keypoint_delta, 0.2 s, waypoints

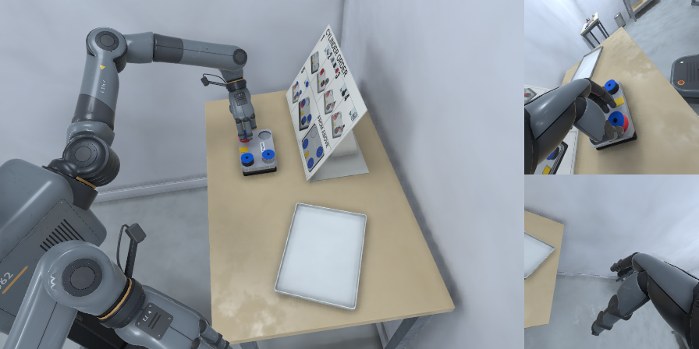R -166 606 160, 0 100 0, 89 0 -45, 96, tips 17 -13 122, 29 106 123, 6 107 125, -18 107 121. L -139 845 860, 0 100 0, -32 0 95, 38, tips 17 -20 123, 26 -74 124, 6 -74 125, -13 -40 66. Base. Camera 915, -7 78 62, 100 9 0

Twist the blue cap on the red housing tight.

R500500500 L501500502498501504501501496t500501500i500500500m500500500r500500500 B500500500
